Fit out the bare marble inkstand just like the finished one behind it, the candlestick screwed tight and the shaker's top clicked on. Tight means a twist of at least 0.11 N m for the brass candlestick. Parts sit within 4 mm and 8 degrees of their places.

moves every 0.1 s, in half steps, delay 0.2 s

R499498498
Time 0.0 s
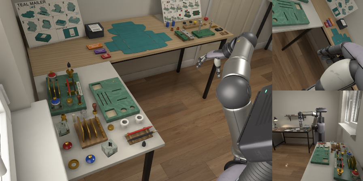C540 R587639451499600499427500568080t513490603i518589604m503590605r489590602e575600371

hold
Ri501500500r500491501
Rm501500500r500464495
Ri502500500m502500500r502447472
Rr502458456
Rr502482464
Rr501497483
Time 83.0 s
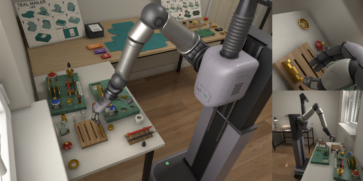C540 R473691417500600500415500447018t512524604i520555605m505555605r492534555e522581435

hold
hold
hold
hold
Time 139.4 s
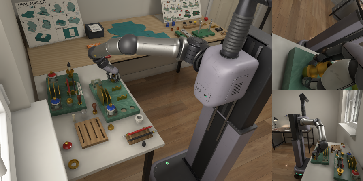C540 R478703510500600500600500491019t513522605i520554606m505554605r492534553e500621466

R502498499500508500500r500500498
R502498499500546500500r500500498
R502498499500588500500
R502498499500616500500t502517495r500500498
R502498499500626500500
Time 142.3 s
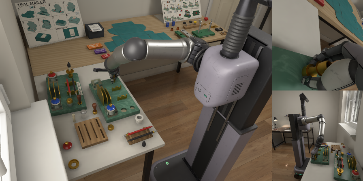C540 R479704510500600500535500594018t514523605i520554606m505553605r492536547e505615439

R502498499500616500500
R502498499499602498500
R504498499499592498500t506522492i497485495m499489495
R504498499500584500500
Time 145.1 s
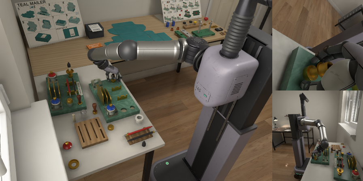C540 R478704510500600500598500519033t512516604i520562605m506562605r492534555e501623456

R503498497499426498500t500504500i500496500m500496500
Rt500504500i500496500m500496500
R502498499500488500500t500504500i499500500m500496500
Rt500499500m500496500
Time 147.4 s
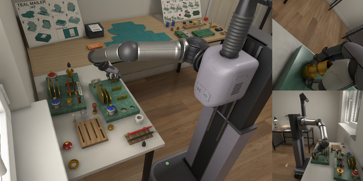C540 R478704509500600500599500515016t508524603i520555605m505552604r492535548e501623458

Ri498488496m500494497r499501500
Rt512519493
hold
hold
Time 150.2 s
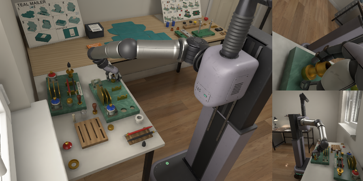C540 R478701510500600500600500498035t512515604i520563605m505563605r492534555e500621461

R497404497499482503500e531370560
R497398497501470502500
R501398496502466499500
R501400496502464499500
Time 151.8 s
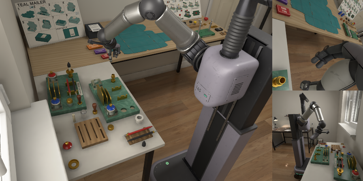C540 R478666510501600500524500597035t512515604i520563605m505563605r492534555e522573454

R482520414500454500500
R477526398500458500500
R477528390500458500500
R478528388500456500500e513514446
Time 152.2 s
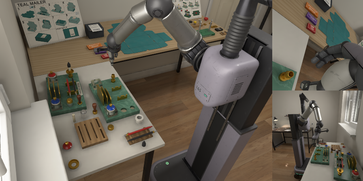C540 R476669499500600500484500599035t512515604i520563605m505563605r492534555e526572446

R478528388500456500500e512514450
R478528388498456501500
R478528388498456501500
R478528388498456501500
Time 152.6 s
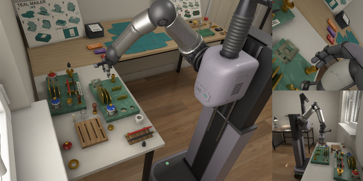C540 R471675477500600501455500589035t512515604i520563605m505563605r492534555e528575436

R478528388498456501500
R478528388500456500500
R479528389500454500500
R479530389500454500500
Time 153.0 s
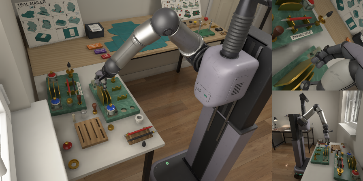C540 R467679459500600500435500576035t512515604i520563605m505563605r492534555e530579427

R476530388498456501500e499526475
R476528388498456501500e492522488
R476528388498456501500e489522491
R479528389498456501500e487526491
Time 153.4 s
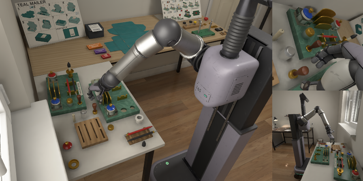C540 R462685439500600500416500555035t512515604i520563605m505563605r492534555e530584421

R479528389500456500500e482528495
R478528388500454500500t500497500i500503500m500503500e471528507
R476528388500454500500t500489500i500511500m500511500e462530518
R477528390498456501500i500511500e458538519
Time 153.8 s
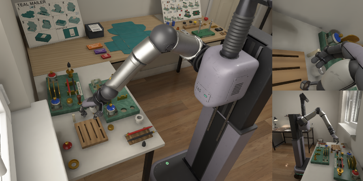C540 R458690419500600500404500529035t512515604i520563605m505563605r492534555e526589421

R477526390498456501500e460546514
R477526392498456501500e464552511
R484518419498468501500e475542506
R491508459e485524505
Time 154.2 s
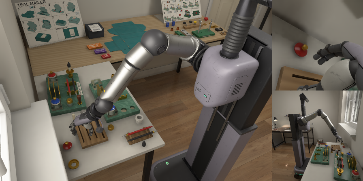C540 R453696399501600501400501502056t512505604i520574605m505574605r492534555e519597424

hold
hold
hold
hold
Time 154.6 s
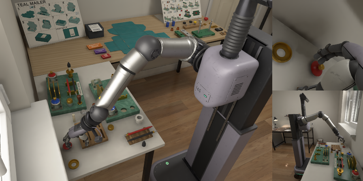C540 R451698391500600500400500491057t512505604i520574605m505574605r492534555e517600425

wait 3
R503500501
hold
hold
R502498499
hold
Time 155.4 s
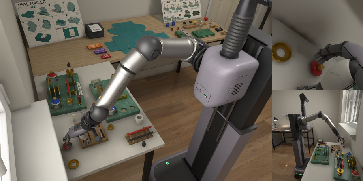C540 R451698391500600500400500491057t512505604i520574605m505574605r492534555e517600425

R500502485500494500500
R492512448500478500500
R484518421500468500500
R484520419500468500500
R486514441501476502500
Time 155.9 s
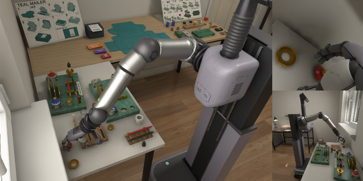C540 R450700384501600500402501481057t512505604i520574605m505574605r492534555e514605426

R494506468
hold
R501498497498498501500
hold
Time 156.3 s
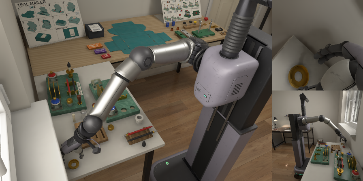C540 R448702377500600501404500471057t512505604i520574605m505574605r492534555e512612427

hold
R502518499
R503536501t500505500i500495500m500496500
R503546501i500494500m500495500
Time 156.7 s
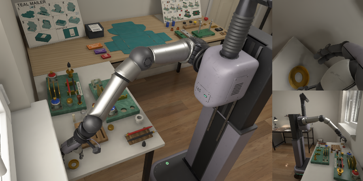C540 R448703377500600500405500470057t512505604i520574605m505574605r492534555e512613427

R503542501t500505500i500494500m500495500
R502526499t500505500i500495500m500495500
Rt500504500i500495500m500495500
Rt500504500i500495500m500495500
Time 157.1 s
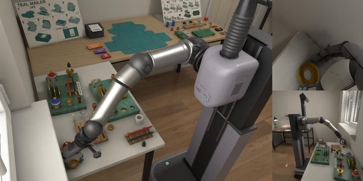C540 R448710377500600500405500470045t513510604i520567605m505568605r492534555e512619425

Rt500504500i500495500m500495500
Rt500501500i500495500m500495500
Rt500502500i500499500m500500501
Rt501507500i500498500m500499500r500500499
Rt501512498i499497499m500498499r500500497e510500484
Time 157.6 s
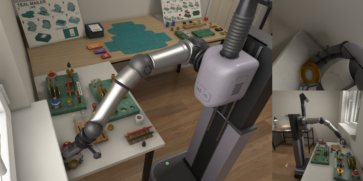C540 R448710376500600500405500470040t512510605i520563605m505563605r492534555e512619425

Rt501513498i499496499m500496499e518498476
Rt501513498i499494499m500494499e520498475
Rr500500498e518500478
Rr500500498
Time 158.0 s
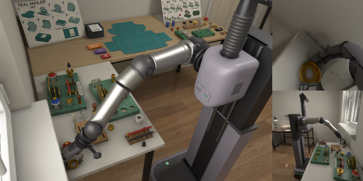C540 R448710377500600500405500470038t513512604i520563605m505564605r492534552e514619422

R503502501
R504490507r500500498
R507474517
R512462545500502500500
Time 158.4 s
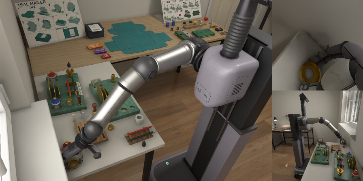C540 R448710377500600500405500470038t513512604i520563605m505564605r492534550e516618420

R520456580500504500500r500501498
R527456609500506500500
R527456621502506499500
R528458623502508499500
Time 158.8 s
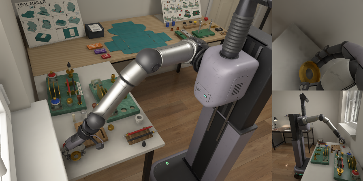C540 R452702391500600499404500472038t513512604i520563605m505564605r492535548e520605419

R528460623t500512499r499501499
R528460623500506500500e511442524
R529458623500506500500e496436547
R529458623500508500500
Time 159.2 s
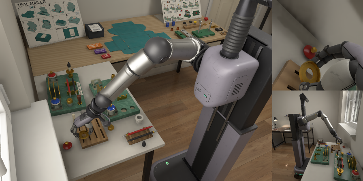C540 R456695414500600500403500476038t512512605i520563605m505564605r491536547e525595419

R529460621
R529460621502506499500
R528460619502506499500
R529460621502506499500
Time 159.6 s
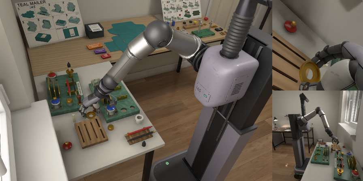C540 R461689433500600500402499479038t512512605i520563605m505564605r491536547e524584428

R529460621500506500500
R529460621500506500500
R529460621499506498500e501460579
R529460621501506497500e506462582
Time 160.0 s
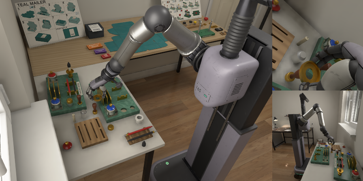C540 R466682455499600500402499483038t512512605i520563605m505564605r491536547e523576441

R528460619500506500500e511468576
R528460619500506500500e514472573
R528458619500506500500
R528458619502508499500
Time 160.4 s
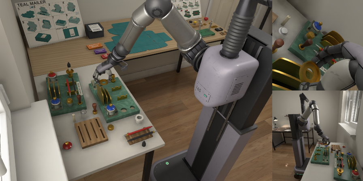C540 R471675477500600499401500486038t512512605i520563605m505564605r491536547e525570455

R528460619
R528482617502508499500
R526508611500508500500
R519552582500508500500
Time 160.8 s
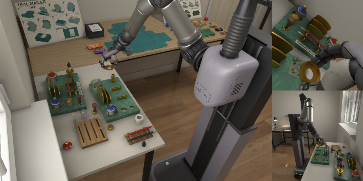C540 R476669498500600500400500490038t512512605i520563605m505564605r491536547e528567468

R510588547500506500500
R505596517502506499500
R503582503
R501550497
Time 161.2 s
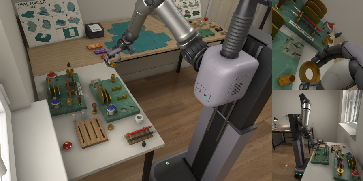C540 R478683510501600499400500495038t512512605i520563605m505564605r491536547e521575479

hold
hold
hold
hold
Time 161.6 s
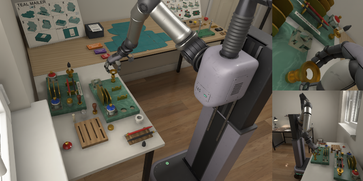C540 R478688510500600500400500495038t512512605i520563605m505564605r491536547e518580481

hold
R501498497i500494499m500493498
R501498496
hold
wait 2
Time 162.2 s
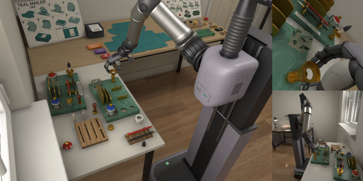C540 R478688509500600500400500495038t512512605i520563605m506563605r491536547e518579481

R499506496
R498514494
R499516496
R499514498
R501514497
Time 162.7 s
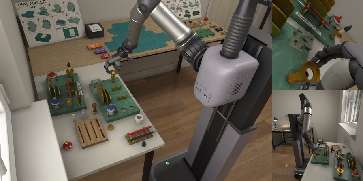C540 R478690509500600500400500495038t512512605i520563605m506563605r491536547e517581481

R501514497
R501510497
hold
hold
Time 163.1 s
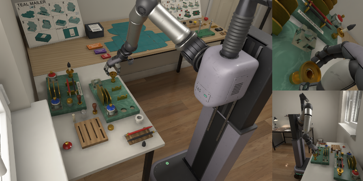C540 R478692509500600500400500495038t512512605i520563605m506563605r491536547e516583482

R502500499
hold
hold
R501504497
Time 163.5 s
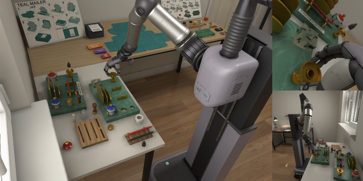C540 R478693509500600500400500495038t512512605i520563605m506563605r491536547e515583482

R501508497
R501510497
R502510499t501509499i499496500m500495499
Rt500503500i500499500m500498500
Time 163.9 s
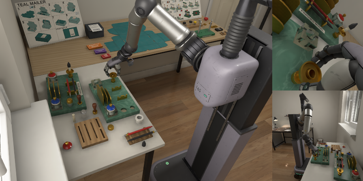C540 R478694509500600500400500495038t512512605i520563605m506563605r491536547e515584482

R501504497t500499500i500501500m500501500
R501500497t500498500i500502500m500502500
R501494497t500497500i500503500m500503500
R501464497t500496500i500504500m500504500
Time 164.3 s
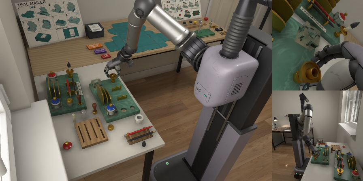C540 R478695509500600500400500495041t512511605i521564605m506565605r491536547e514585483

R498436492500498500500i500506500m500506500r500499504
R486432467500486500500t501498500i500505500
R472448435500472500500r500499504
R463470413500462500500r500499504
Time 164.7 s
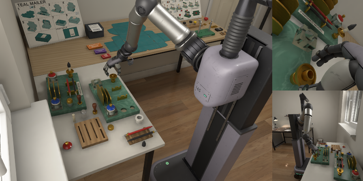C540 R477687507500600500400500493051t512507605i520570605m506571605r491535550e518579480

R458482404500458500500t500504500i499496500m500496500r501499505
R457486402500456500500
R457488402500456500500t500504500
R457488402500456500500t500504500i500498500m500498500
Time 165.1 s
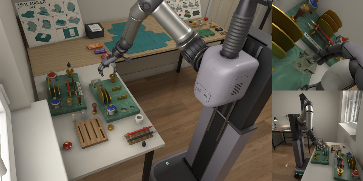C540 R471683493500600500404500472048t513508605i520569605m506570605r492534554e519576474

R457488402498456501500t500501500i501500500
R457488402498456501500
R457488402500456500500
R457488402501456502500
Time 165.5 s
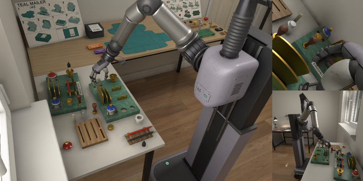C540 R462681476500600500415500447042t513512605i520567605m506567605r492534556e517578467

R459488402501456502500i499500500
R460490404498458501500
R462496409498458501500
R468512422500456500500
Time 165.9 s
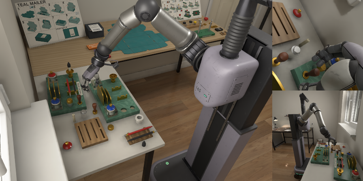C540 R454679458500600500433500425043t513511605i520567605m506567605r492534556e514582458

R474530437500456500500
R483554457500456500500
R490570474498458501500
R496574489498464501500
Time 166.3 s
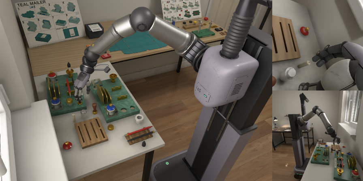C540 R448682445500600501456501410043t513511605i520567605m506567605r492534556e509591453

R501564496498472501500
R502538499501482502500
R504516499
hold
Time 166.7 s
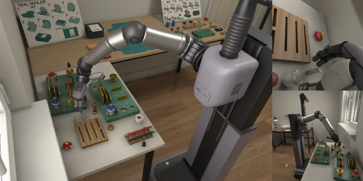C540 R447695443501600500476500403043t513511605i520567605m506567605r492534556e504603454

hold
hold
R503518501
R503536501t500504500i500496500m500495500e492526509
